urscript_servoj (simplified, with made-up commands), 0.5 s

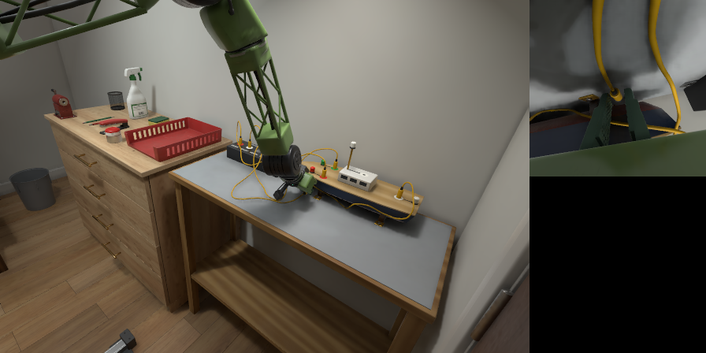R joints 3 66 92 138 26 21, 1083 13 858, 66 25 -71, -36 93 0, 22. Torso joints 816. Base. Camera 550 -621 1345, 43 77 -48, 88 -46 6
servoj([0.0565, 1.1471, 1.6060, 2.4133, 0.4530, 0.3696])
rq_move(201)
set_torso([0.816])
set_base([0.000, 0.000, 0.0000])

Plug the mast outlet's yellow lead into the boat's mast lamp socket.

servoj([0.0561, 1.1490, 1.6068, 2.4266, 0.4576, 0.3551])
rq_move(255)
